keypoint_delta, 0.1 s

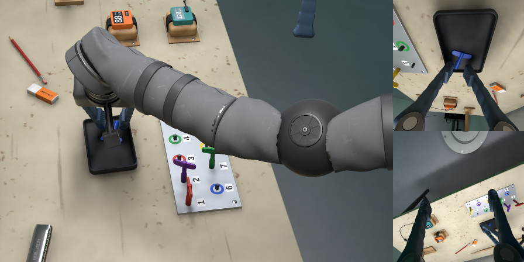R 213 643 930, 0 100 0, -9 0 -100, 124. L -112 847 847, 0 91 43, -100 0 -1, 23. Camera 1678, 3 72 70, 100 -5 0

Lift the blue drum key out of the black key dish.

R500500500 L500512499499500501499500501
